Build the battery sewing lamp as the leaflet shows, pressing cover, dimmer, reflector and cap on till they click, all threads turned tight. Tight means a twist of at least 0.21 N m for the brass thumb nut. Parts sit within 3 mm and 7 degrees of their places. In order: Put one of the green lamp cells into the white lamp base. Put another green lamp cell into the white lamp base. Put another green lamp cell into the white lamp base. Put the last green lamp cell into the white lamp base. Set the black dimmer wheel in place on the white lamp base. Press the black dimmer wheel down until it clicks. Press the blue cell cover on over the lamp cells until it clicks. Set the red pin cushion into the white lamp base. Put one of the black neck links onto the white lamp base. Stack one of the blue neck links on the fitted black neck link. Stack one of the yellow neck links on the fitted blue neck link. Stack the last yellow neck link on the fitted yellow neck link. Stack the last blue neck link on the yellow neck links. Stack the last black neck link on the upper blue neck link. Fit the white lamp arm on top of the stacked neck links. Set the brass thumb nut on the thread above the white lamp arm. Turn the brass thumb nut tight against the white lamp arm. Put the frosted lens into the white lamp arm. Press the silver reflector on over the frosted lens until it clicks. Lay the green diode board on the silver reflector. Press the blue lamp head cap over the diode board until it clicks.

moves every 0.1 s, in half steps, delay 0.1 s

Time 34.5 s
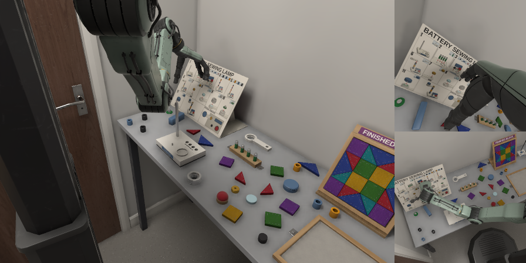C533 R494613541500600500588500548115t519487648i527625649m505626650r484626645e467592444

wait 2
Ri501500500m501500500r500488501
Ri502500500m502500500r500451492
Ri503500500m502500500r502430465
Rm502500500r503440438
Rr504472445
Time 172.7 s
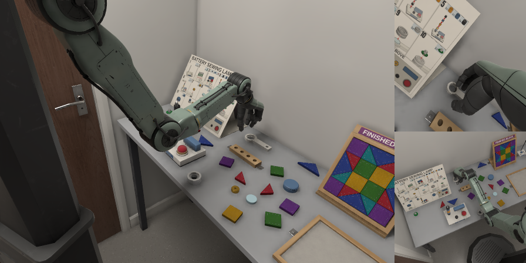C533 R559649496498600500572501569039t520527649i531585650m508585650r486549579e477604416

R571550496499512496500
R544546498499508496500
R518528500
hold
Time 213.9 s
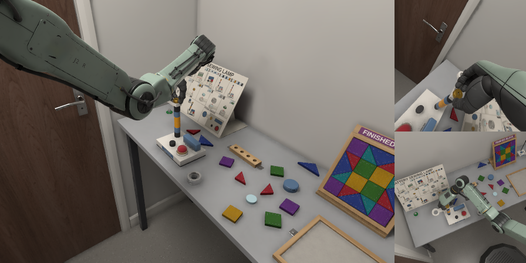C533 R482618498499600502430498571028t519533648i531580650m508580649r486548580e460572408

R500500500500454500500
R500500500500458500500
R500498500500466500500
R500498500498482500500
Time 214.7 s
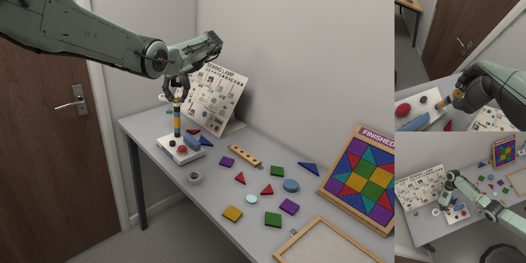C533 R482618498498600500405498532028t519533648i531580650m508580649r486548580e468552421

R500500500502504500500t500504500i500495500m500496500
R500502500500508500500t500504500i500495500m500496500
R500500500500512500500t500504500i500495500m500496500
R500500500500526500500t500499500i500499500m500496500
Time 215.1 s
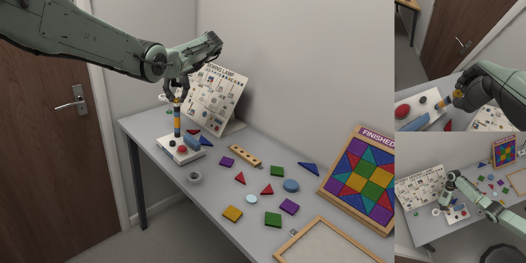C533 R482618498498600501407497535022t519535649i531576650m508577650r486548580e467555420

R500500500500540500500m500495500
R499500498500546500500t501503500i499497500m500499500
R500500498500554500500t501511498i499494499m500498499r500501498
R500500498500560500500t502518495i499491497m500495497r500500496
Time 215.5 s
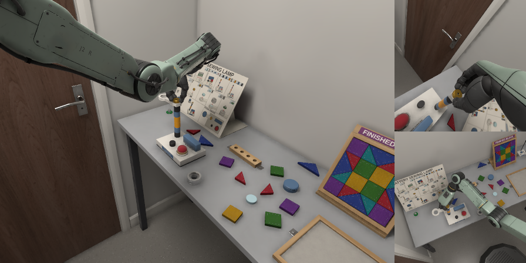C533 R482618498498600502419497559021t519534649i531575650m508574650r486548580e463567412

R499502498500566500500t503519494i499490496m499492496
R498502500500570500500t504519494i498489496m499491496r500500496
R498500500500572500500t504518495r500500497
R498500500500572500500r500500497
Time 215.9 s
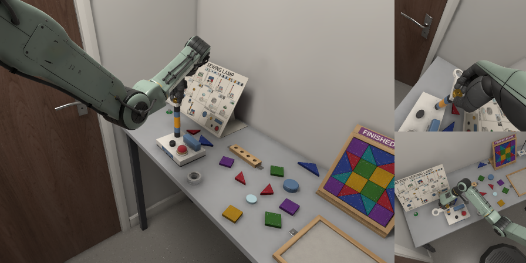C533 R482618498499600502458498591018t518537648i532574650m508574649r486548575e454580401

R498500500500570498500i498488497r500501497
R498500500500568498500
R498500501500568498500m500492497r500501497
R498500501500568500500
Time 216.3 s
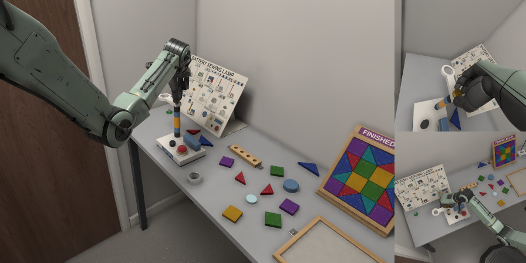C533 R482618498500600503512497599018t518537648i531574650m508574649r486549572e445588394

R498500500498568500500r500501497
R498500501499568498500
R498500501499570498500
R498500501498570500500r500502499
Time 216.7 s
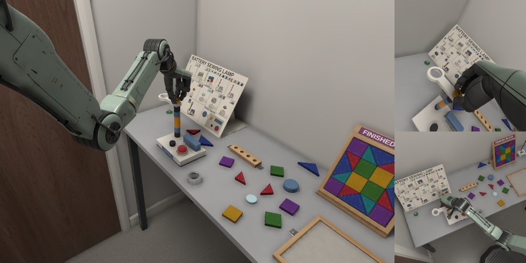C533 R481618498501600503565497576018t518537648i531574651m508574649r486550568e436590395

R500502502498570500500
R500500502498572500500
R500500502496572499500
R500500502496572499500
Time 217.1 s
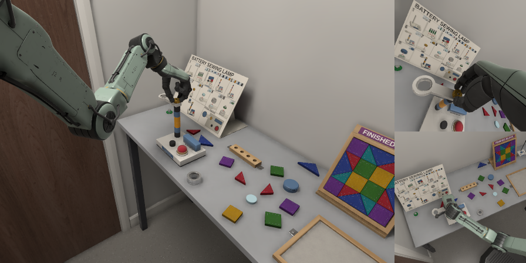C533 R481618498502600502593498537018t518537649i531574651m508573649r486552567e434586401

R500500502496572499500
R500500502498572500500
R500500502498570500500
R500500502498562501500
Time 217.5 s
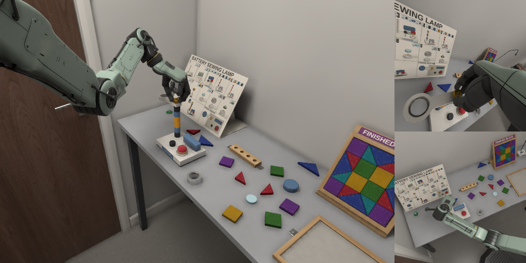C533 R481618498503600501598498482018t518537649i531574651m508573649r486552567e433576415

R500500502498554501500
R500500500498536501500t505519495
R500500500498516501500
hold
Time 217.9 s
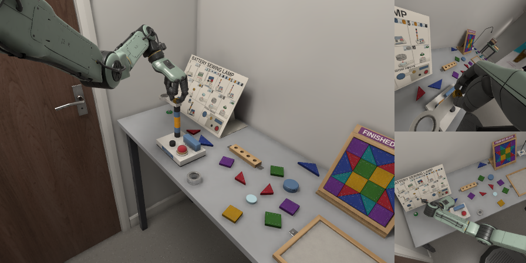C533 R481618498503600500584498446018t518537649i531574651m508573649r486552567e435563427

hold
R500500500498498501500t504514496i498491497m500495498
R500500500498494501500t502506499i499496499m500498499
R500500500500490500500t499500500i500499500m500501500
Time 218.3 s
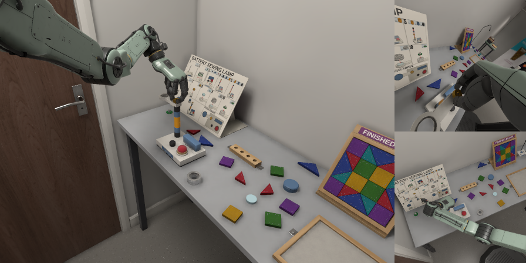C533 R481618498502600499583498444018t519537649i531574651m508573649r486552567e435561428

R500500500500484500500t499500500i500501500
R500500500500468500500t499500500m500501500
R500502500500450500500t500499500i500501500m500501500
R500500498500440500500t500498500i500502500m500502500
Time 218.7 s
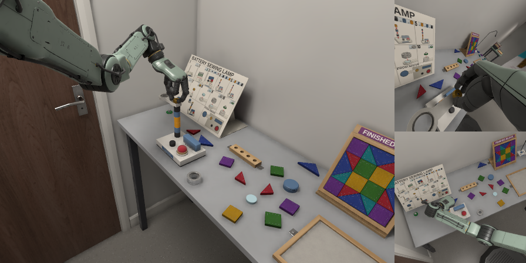C533 R481618498502600499591498458021t519535649i532576651m508575650r486552567e434567424

R499500498500434500500t500495500i500505500m500505500r500499502
R500500500502430499500t500497499i499504499m500506499r500498506
R500502498502430499500t501499499m500504500
R500502498500430500500m500501500r500499506
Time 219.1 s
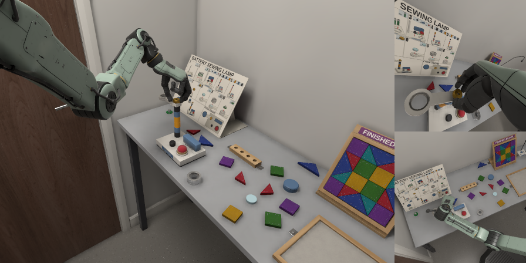C533 R481618498502600500600498507029t518531649i531580651m508580649r486551570e433580410

R500500498500430500500t501501500m500499501r500499506
R500500498502430500500r500499505
R500502498502430500500i500499500r500499504
R502500500500432500500
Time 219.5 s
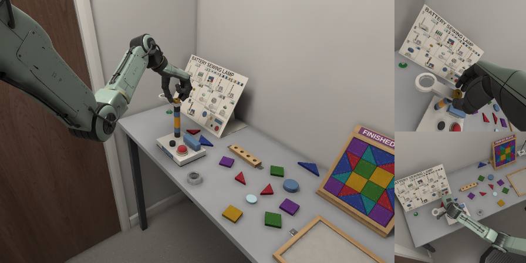C533 R481618498502600502577497563029t519532648i531580650m508580650r486549578e436589396

R502500500500432502500
R502502500501432502500
R502502500501432502500
R500500500500432502500
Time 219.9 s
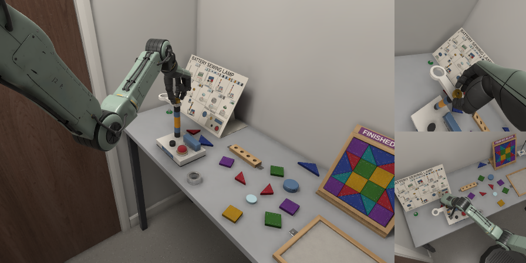C533 R481618498502600503535497594028t519533648i531579650m508580650r486549579e441590393

R500500500500432502500
R502502500500432502500
R502500500500432502500
R500500500499430504500
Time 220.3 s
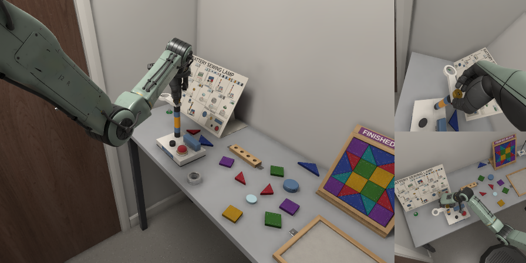C533 R482618498501600503490497599028t519533648i531579650m508580650r486549579e448586395

R500500500497428503500
R502500500498430501500
R502498500500432502500
R500498500500436502500
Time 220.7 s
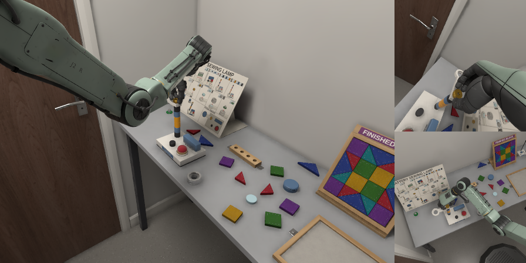C533 R482618498499600502440498580028t519533648i531579650m508580650r486549579e458576405

R500498500500446502500
R500500500498456500500
R500500500498458500500
R500498500500466500500
